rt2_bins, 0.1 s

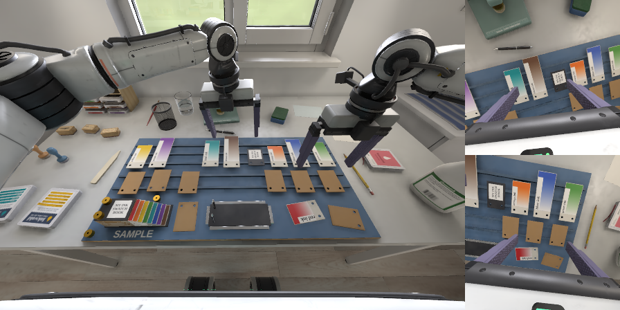R 419 -258 120, 0 0 -100, 1 -100 0, 128. L 540 -7 124, 10 -13 -99, -10 -99 12, 128. Base. Head 0 49. Camera 148 0 457, 66 0 -75, 0 -100 0

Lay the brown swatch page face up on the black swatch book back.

0 128 128 128 128 128 128 0 124 129 127 133 132 132 0 128 128 128 128 128
